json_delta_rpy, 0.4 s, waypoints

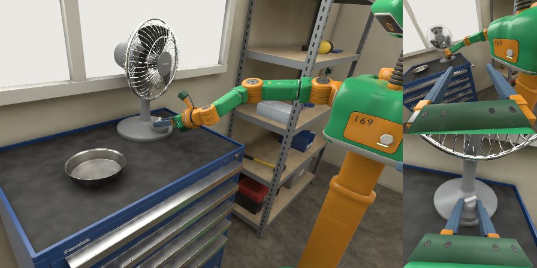R 394 -604 157, 12 -90 -42, -99 -14 2, 31. L 318 98 307, -31 -95 -7, -94 31 -10, 80. Camera 929 51 538, -69 -58 -44, -68 73 10

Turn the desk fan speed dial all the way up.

{"right": {"position": {"x": 4.9, "y": 3.1, "z": 2.0}, "rotation": {"roll": -0.3, "pitch": -0.5, "yaw": -3.5}, "grip": 0.59}, "left": {"position": {"x": 0.6, "y": 1.4, "z": -0.2}, "rotation": {"roll": -0.1, "pitch": 0.0, "yaw": -0.1}}}
